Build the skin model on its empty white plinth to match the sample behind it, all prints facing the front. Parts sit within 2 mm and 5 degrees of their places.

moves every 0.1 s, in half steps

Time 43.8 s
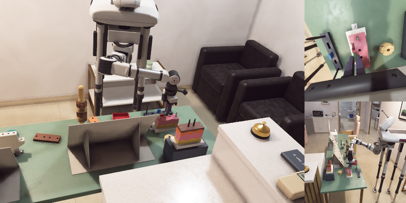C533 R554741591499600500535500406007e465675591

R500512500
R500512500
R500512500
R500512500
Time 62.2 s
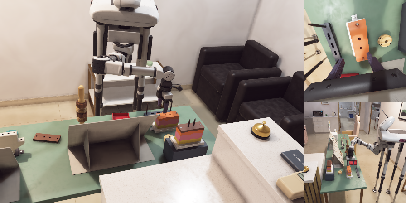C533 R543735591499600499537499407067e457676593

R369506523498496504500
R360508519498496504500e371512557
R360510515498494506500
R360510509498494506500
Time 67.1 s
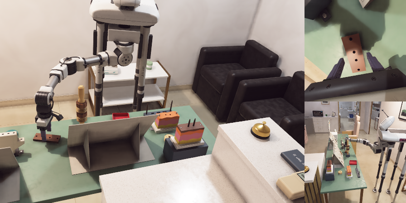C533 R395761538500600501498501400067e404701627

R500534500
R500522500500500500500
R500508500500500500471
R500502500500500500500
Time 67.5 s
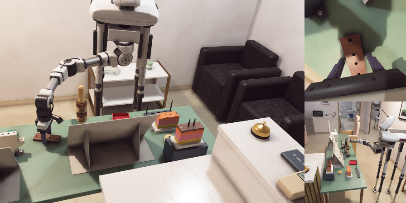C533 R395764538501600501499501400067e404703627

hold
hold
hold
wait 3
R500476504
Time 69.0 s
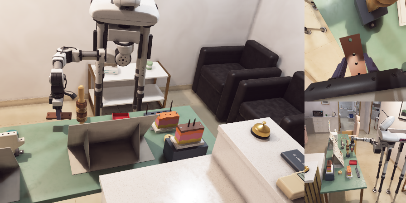C533 R404748567500600500517500401049e391697658

R610474575502490498500
R621478559502492498500
R627480549502494498500
R631480537502494500500
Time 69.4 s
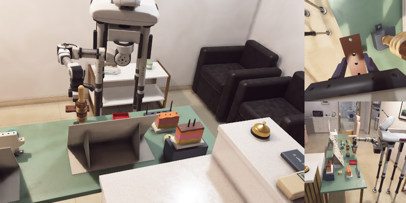C533 R429742583500600500524500403049e390695662

R633480529
R635482523500496498500
R636482517
R636482513500496498500e532484407
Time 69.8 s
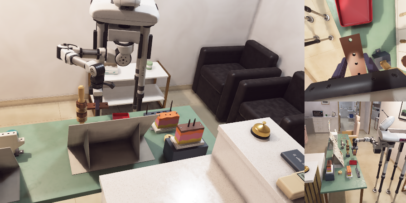C533 R452739587499600500527500404049e393691651

R638484511
R636484507
R636482505500496498500
R636482503
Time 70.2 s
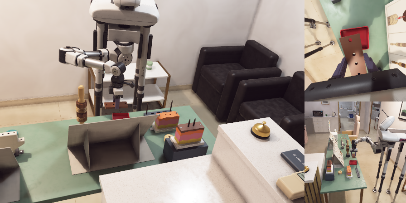C533 R483735589499600500529500404049e403686629

R636482503500496500500
R634482501500496500500
R634482499
R634482497500496498500
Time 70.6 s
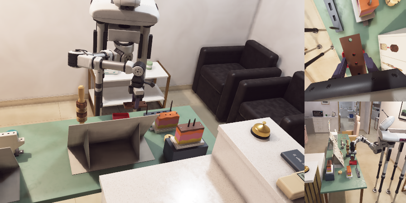C533 R510732589499600500531501405049e423679609

R634482497500496498500
R634480497500496498500
R634482497500496498500
R628490497
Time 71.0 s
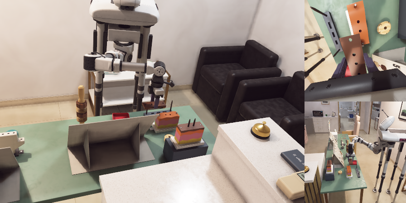C533 R536728588499600501534501406049e448675595

R614502497498496498500
R584520498
R552536497
R522540497
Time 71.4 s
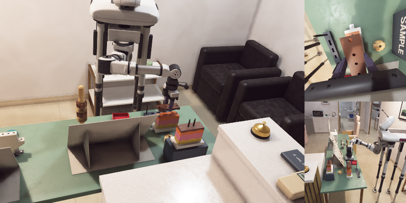C533 R554730588499600500535500406049e465675590

R506532498
R500518500
hold
R500502500
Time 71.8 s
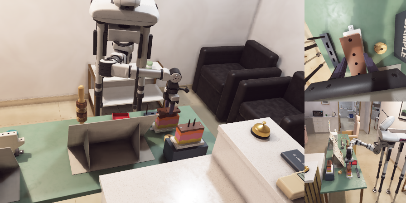C533 R555736587500600500535500406049e466677590

hold
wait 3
R498502498
R498506498
R500510498
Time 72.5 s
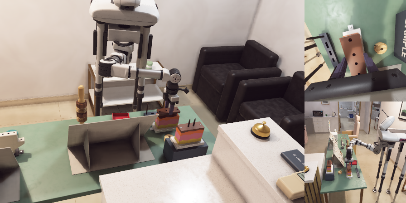C533 R555737587500600500535500406049e465678590

R500512500
R500512500
R500512500
R500512500
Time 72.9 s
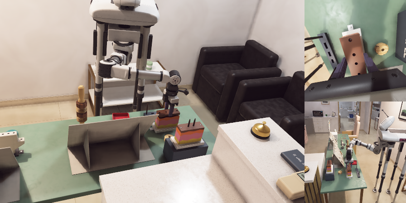C533 R555739587500600500535500406049e466679589

R500512500
R500510500
R500508500
R500506500500500500515
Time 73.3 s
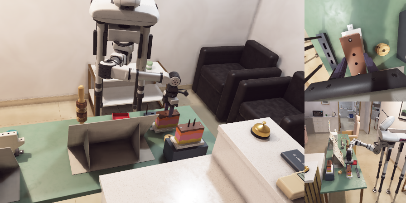C533 R555741587500600500535500406049e466680589

R500502500
hold
hold
hold
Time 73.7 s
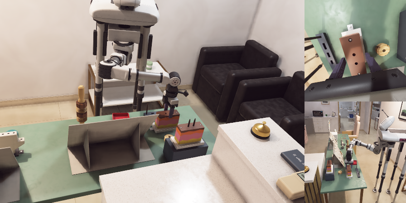C533 R555741587500600500535500406064e466680589

hold
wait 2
R500482500
R496464502500500500460
R478458515500500500460
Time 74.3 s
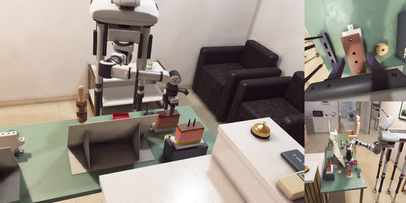C533 R555739587500600500535500406064e465678590

R457466533500500500460e458488511
R429476552
R412480564
R402486570502500502470
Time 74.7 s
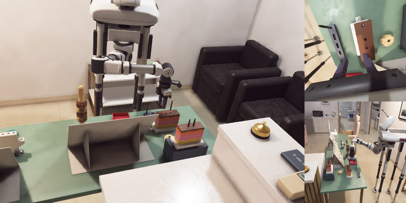C533 R545733595500600499535499406045e453676593

R406494570
R421510558
R443524543
R469528523
